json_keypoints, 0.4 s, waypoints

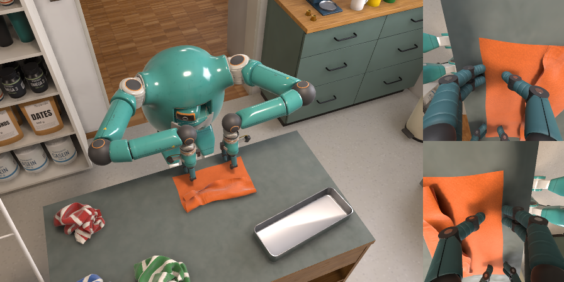R 402 -91 880, -1 0 -100, -100 -1 1, 28, tips 0 -23 146, 12 22 147, -12 22 147. L 397 81 878, -1 0 -100, 100 1 -1, 28, tips 0 23 145, 12 -22 147, -12 -22 146. Base. Camera 1274 -280 2101, -62 20 -76, 32 95 -1
{"right": {"points": [403.0, -90.8, 999.8, 426.3, -90.4, 879.6, 378.2, -90.8, 879.9], "thumb": [0.0, -23.2, 145.8], "index": [11.5, 22.0, 147.0], "middle": [-11.5, 21.9, 146.6]}, "left": {"points": [397.3, 81.1, 997.5, 420.5, 81.6, 877.4, 372.9, 81.3, 877.6], "thumb": [0.0, 22.9, 145.2], "index": [11.5, -21.6, 146.6], "middle": [-11.5, -22.0, 146.4]}, "base": [0.0, 0.0, 0.000]}

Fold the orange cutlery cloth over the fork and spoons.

{"right": {"points": [402.8, -90.9, 995.0, 426.1, -90.5, 874.9, 378.0, -90.8, 875.2], "thumb": [0.0, -23.3, 145.7], "index": [11.5, 22.1, 147.0], "middle": [-11.5, 21.7, 146.9]}, "left": {"points": [396.8, 81.5, 994.6, 419.8, 82.0, 874.5, 372.5, 81.7, 874.7], "thumb": [0.0, 23.0, 145.2], "index": [11.5, -21.7, 146.5], "middle": [-11.5, -22.2, 146.3]}, "base": [0.0, -0.1, 0.000]}
